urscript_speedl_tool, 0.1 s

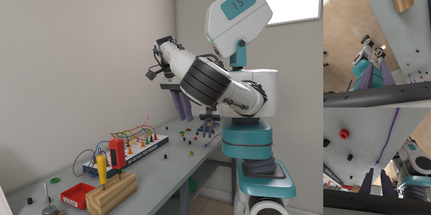R 255 411 1309, -29 71 -64, 91 0 -41, 24. L 80 175 783, 24 95 18, -62 0 79, 24. Base. Camera 1324, -1 17 99, 100 6 0

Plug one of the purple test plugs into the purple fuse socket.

speedl(in_tool([-0.008, -0.003, 0.022, -0.20, 0.17, -0.16]), a=5) # right
rq_move(207) # right
speedl(in_tool([0.000, 0.000, 0.000, 0.00, 0.00, 0.00]), a=5) # left
rq_move(207) # left
set_base([0.000, 0.000, 0.00])
